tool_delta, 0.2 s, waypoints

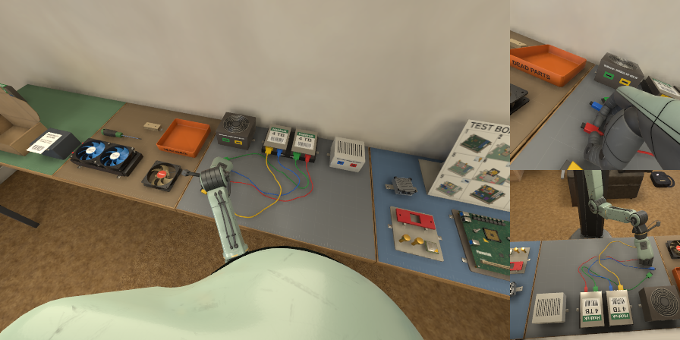R -171 746 508, -28 95 11, 29 -3 96, 3, tips 23 39 127, 25 68 130, 8 52 87, -13 48 77. Base. Head 23 54. Camera 743, 0 81 59, 100 0 0

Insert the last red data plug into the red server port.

R499500502501499500497t501515494i503486492m500500496r500500497 B500500500
